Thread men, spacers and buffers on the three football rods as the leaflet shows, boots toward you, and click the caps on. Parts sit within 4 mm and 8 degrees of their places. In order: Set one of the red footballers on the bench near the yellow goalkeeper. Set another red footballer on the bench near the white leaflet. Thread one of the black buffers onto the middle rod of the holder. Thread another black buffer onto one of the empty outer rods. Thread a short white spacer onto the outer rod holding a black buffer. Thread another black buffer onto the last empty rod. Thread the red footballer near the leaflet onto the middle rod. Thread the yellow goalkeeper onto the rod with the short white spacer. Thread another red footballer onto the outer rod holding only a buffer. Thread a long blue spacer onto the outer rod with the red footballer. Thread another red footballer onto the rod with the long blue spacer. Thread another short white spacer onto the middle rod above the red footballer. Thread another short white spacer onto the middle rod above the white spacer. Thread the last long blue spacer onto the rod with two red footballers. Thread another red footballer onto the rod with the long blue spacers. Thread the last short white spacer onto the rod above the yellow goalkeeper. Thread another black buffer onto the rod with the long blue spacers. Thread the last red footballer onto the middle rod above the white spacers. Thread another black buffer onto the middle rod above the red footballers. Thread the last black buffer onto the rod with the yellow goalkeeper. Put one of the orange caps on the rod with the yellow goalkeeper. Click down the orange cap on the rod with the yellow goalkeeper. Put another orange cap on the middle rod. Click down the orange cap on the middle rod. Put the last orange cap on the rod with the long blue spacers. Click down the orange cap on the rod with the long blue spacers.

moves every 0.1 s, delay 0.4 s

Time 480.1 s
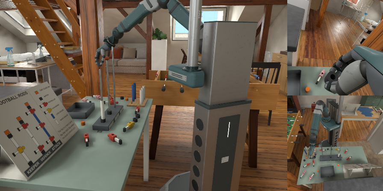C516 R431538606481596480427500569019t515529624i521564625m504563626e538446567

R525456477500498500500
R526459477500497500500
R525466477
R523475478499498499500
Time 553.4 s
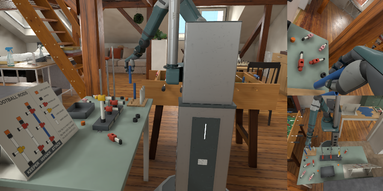C516 R479556621500600500421499561011t515533624i521560625m504558625e552437569

R487451478500495499500
R487451478500495500500
R487451478500495500500
R487451477500495500500
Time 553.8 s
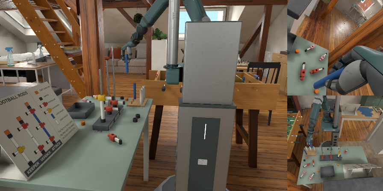C516 R474535613500600500417499555011t515533624i521560625m504558625e561431559

R486452476500494500500
R485453475500494499500
R485454474499494500500
R484456473499494500500
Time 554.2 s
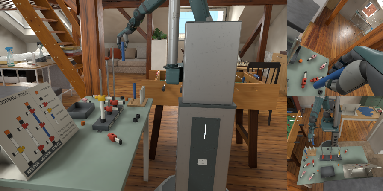C516 R468515604500600500413499549011t515533624i521560625m504558625e568428553

R484463472500494500500
R485474474500494500500
R487490478500495500500
R490503483500496500500
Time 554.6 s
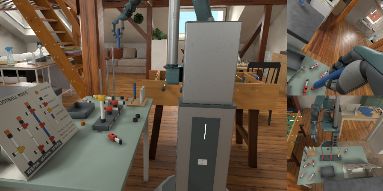C516 R462495594500600500409500541011t515533624i521560625m504558625e570428550

R495513490
R498516496
R500511499
R500504499
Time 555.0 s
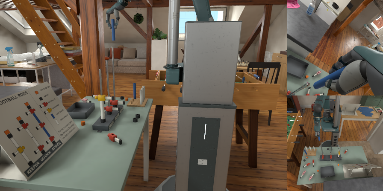C516 R456487584500600500405500533011t515533624i521560625m504558625e568428549

hold
hold
hold
R501502500
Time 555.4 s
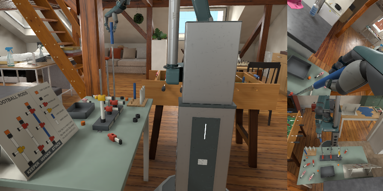C516 R455491584500600500405500532011t515533624i521560625m504558625e567428550

R501505500
R501506500
R500506500
R500505500
R500505500
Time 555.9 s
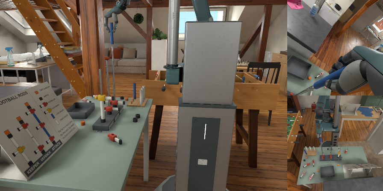C516 R455492583500600500405500532011t515533624i521560625m504558625e567428549

R500506500
R500506500
R500505500
R501505500
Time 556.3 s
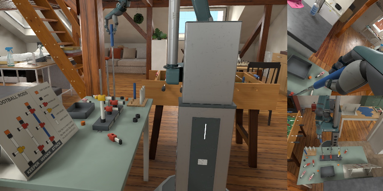C516 R455494583500600500405500532011t515533624i521560625m504558625e567428550

hold
hold
R500500500
hold
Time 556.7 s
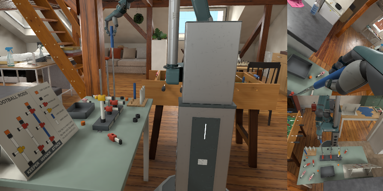C516 R455497583500600500405500532011t515533624i521560625m504558625e567428550

R500501500
R500508499
R500515499499501500500
R500516500497504501500
R500515501495508502500
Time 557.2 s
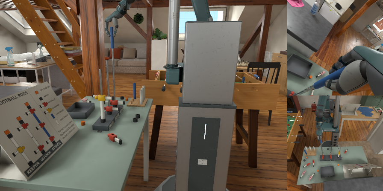C516 R455498583500600500405500532011t515533624i521560625m504558625e567428550

R501517502493511503500
R501520502491513504500
R501521502491515505500
R502522501490515506500
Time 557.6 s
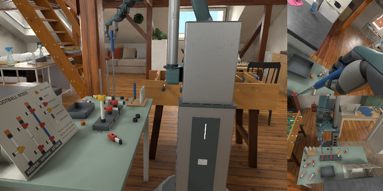C516 R455505583498600495408500539011t515533624i521560625m504558625e565429550

R502523501490515506500
R502524501491514507500
R502524500491514508500
R502524500491513508500
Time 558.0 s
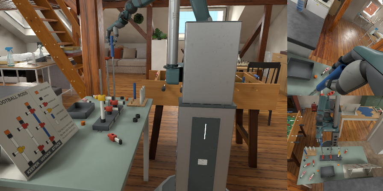C516 R455512584489598484417500556011t515533624i521560625m504558625e564429551

R502522500492511507500
R501521500494508506500
R500525499
R500533499499502501500
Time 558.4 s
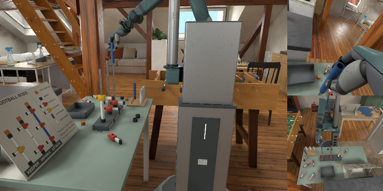C516 R456522584475594476430500571011t515533624i521560625m504558625e563429552

R499543499
R499550499
R499553499
R500554498
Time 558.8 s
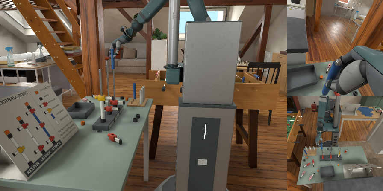C516 R456533584468591473435500576011t515533624i521560625m504558625e558431554

R500555498
R500553499
R499548499
R499541499
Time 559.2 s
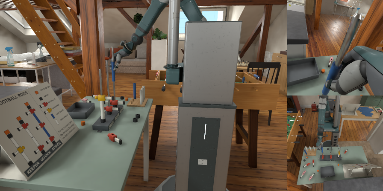C516 R456555584468591473436500576012t515532624i521560625m504558625e544439559

R500530499
R500520499
R500510499
Rt502514495i499493497m500495498
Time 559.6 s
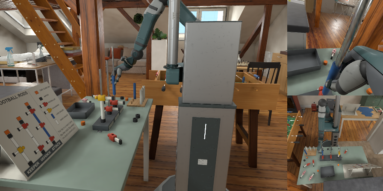C516 R456575584468591473436500576012t515532624i521560625m504558625e530450564

Rt501505499i500497500m500498500
Rt500499500i500501500m500501500
Rt500497500i500503500m500504500
Rt500495500i500505500m500506500
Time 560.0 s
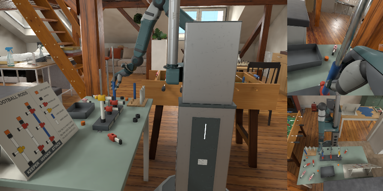C516 R456581584468591473436500577012t515532624i521560625m504558625e527454566

R500500499500500500500t500490500i500512500m500512500
R500500499t500492500i500509500
Rt500495500i500505500
hold
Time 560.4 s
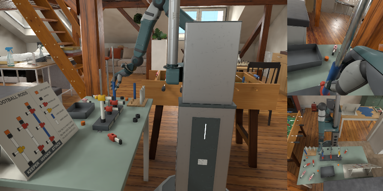C516 R456581584468591473436500577018t515529625i521563625m504562625e527454566

hold
hold
hold
R508497507500502500500t500501500
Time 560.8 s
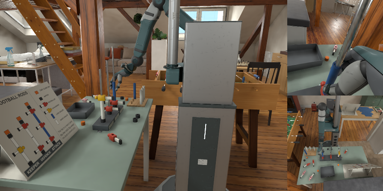C516 R456581584468591473436500577035t515522625i521571625m504571625e527454566

R515495514500504500500
R518494521502503499500
R516496525505501497500t500496500i500504500m500504500
R507500534507499496500
R498506543508498495500t500495500i500505500m500505500
R489510548508497494500t500494500i500506500m500506500
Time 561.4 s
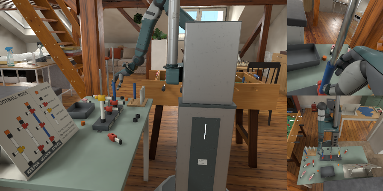C516 R460579587467591474438500579034t515522625i521571625m504571625e530452567

R483512549507496493500m500504500
R478514548507496493500t500491500i500508500m500508500
R476514547507495494500t500496500i500504500m500504500
R473515545507494494500t500490500i500509500m500510500
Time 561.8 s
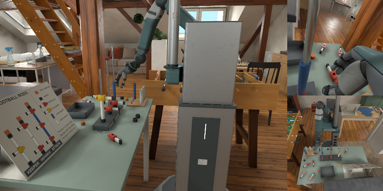C516 R462580603473595482437496577043t515518625i521576625m504576625e530454574

R471515543506494494500t500496500i500504500m500504500
R470516542505494494500t500489500i500511500m500510500
R469516541505493494500t500494500i500505500m500505500
R470515538505493495500t500490500i500510500m500510500
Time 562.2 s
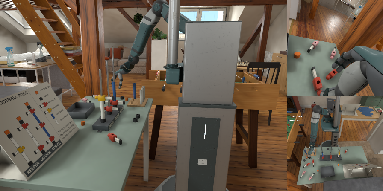C516 R453586622484598490431496572057t515511625i521583626m504583625e525466583

R473513534505493495500
R479510527504495496500t500493500i500507500m500507500
R485507519503496498500
R492504510
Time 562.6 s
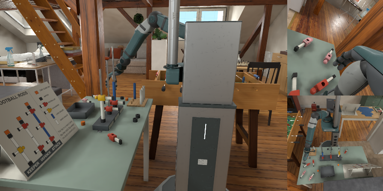C516 R441593640495600495424499565076t515501625i521592626m504592626e520483590

hold
hold
hold
R494502504502500503500
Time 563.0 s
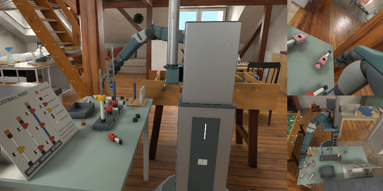C516 R433597650500600500419500559092t515493625i522600626m504600626e518496593

R487504509505500507500
R483508512507500510500
R481512513507500511500
R482521513507500511500
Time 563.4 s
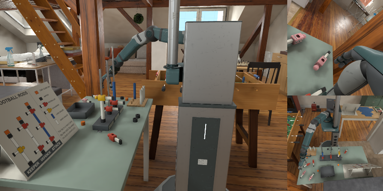C516 R433597651499600500419499559092t515493625i522600626m504600626e518497593

R485528512506500509500
R494528509504501506500
R504522507
R515512507501502502500
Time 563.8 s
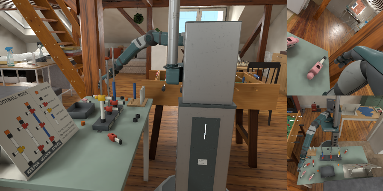C516 R425601657486599510421483558092t515493625i522600626m504600626e517509594

R524505507501503501500
R528500503
R529499498500502500500
R528500491
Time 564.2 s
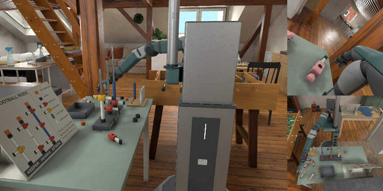C516 R423612660480597515423475558092t515493625i522600626m504600626e518519595

R526500486
R520500483
R513498484
R506491492
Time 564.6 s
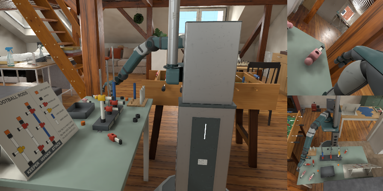C516 R436612660479596517425473561092t515493625i522600626m504600626e519507597

R501482502
R499477505498502500500
R500479503497503502500
R501481501495505504500
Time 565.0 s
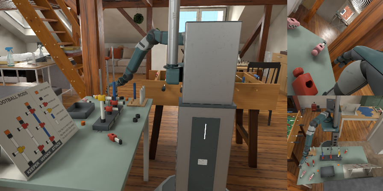C516 R442611654479596516425473561092t515493625i522600626m504600626e520499596

R502483500493507505500t500503500i500496500m501496500
R503486498491509507500
R504488497490510508500t500509500i500491500m500496500
R505490496490511508500t500503500i500497500m500495500
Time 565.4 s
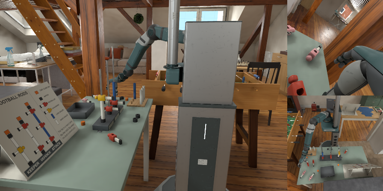C516 R442603655478596515428474564092t515493625i522600626m504600626e521492596

R506492496489511508500t500508500i500492500m500490500
R506494495489511509500t501500500i499500500m500499500
R506495494489511509500t500506500i500496500m500499500
R507497493489511509500t500506500i500493500m500495500
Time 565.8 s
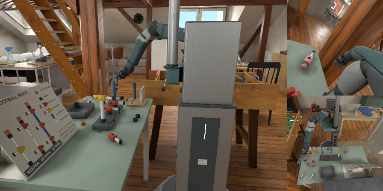C516 R443597654469595506440476576080t515499625i521593626m504596626e523486595

R507498494489512509500t500509499i500491499m500488499
R507499494488512509500t500509500i500491500m500488500
R507500493489511509500t500509500i500496500m500495500
R507500493490510509500t500503500i500495500m500495500
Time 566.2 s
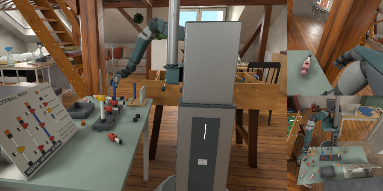C516 R445595651457590497456482588072t515504625i521590626m504592626e524483595

R506500494491509508500t500502500
R504500495492507506500t500499500i500498500m500499500
R503501496494505504500t500507499i500495499m500498499
R502500498497503502500t500503500i500498500m500499500
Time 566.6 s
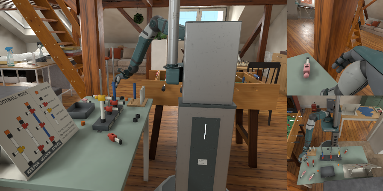C516 R447594648444583491473492596051t515514625i521580626m504580625e524481595

Rt500509498i500494499m500496499
Rt500499500i500502500m500500501
Rt500498500
R499501499
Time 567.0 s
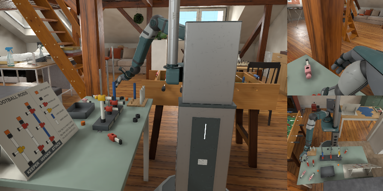C516 R448594646437577489483500599044t515517624i521575625m504577625e525481594

R497508495500499500500
R494516491500498500500
R492525489500497500500
R492532489
